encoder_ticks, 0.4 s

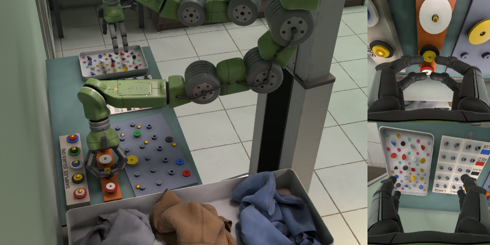R joints 35 -29 96 46 118 151 -8, 395 -419 164, 0 0 -100, 0 100 0, 126, tips 18 -74 147, 18 74 147, -18 74 147, -18 -74 147. L joints -19 19 47 25 20 -119 54, 587 114 42, 2 36 -93, -100 7 0, 19, tips 18 18 131, 18 -17 131, -18 -11 129, -18 11 129. Torso joints 717. Base. Camera 803 1208 1174, -30 -70 -65, -92 38 0
2448,1722,3146,2572,3386,3764,1961,126,18,-74,147,18,74,147,-18,74,147,-18,-74,147,1831,2259,2587,2333,2273,699,2659,19,18,18,131,18,-17,131,-18,-11,129,-18,11,129,717,0,0,2048

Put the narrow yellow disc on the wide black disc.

2448,1723,3146,2572,3386,3764,1961,126,18,-74,147,18,74,147,-18,74,147,-18,-74,147,1831,2260,2582,2333,2269,708,2657,22,18,19,131,18,-19,131,-18,-14,130,-18,13,129,717,0,0,2048
